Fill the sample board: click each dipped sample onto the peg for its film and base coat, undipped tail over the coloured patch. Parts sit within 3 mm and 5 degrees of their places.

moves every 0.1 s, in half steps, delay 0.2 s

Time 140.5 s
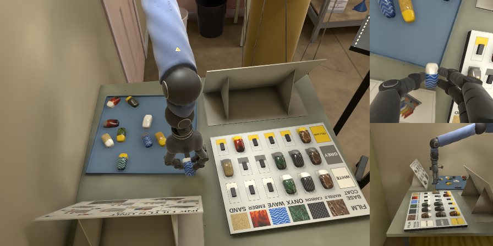C552 R492700362502600500598498519023t500478676i515523678m485523678e471579463

R612496479
R612496477501504498500e569504453
R614498477e576492450
R612496477498504499500e572496456
R610498478
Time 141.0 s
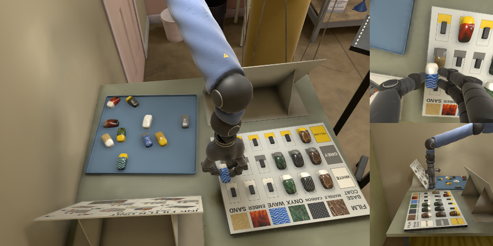C552 R522700355504600501599496516023t500478676i515523678m485523678e485580452

R608498478499502498500
R592502482501504498500
R572504487
R548506492
R524504496498502499500
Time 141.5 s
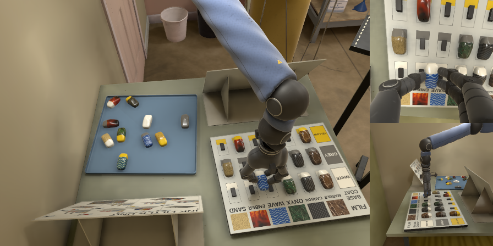C552 R550700348504600501599496512023t500478676i515523678m485523678e503581442

R510502501
R503500503
hold
hold
R499510502500502500500
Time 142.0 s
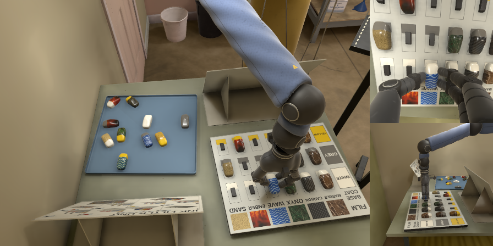C552 R557702346505600500599495511023t500478676i515523678m485523678e508583440

R499522502500504500500
R499524504
R501520504
R501516502
R501514502
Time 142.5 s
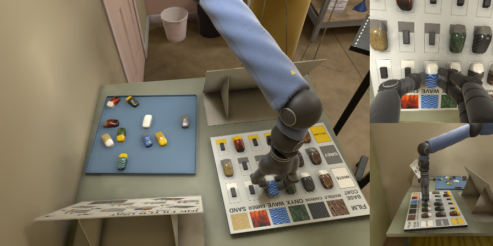C552 R557706346505600501599495509023t500478676i515523678m485523678e509586440

R503518503e517512490
R501526502
R501530502
R501532502
R501522502
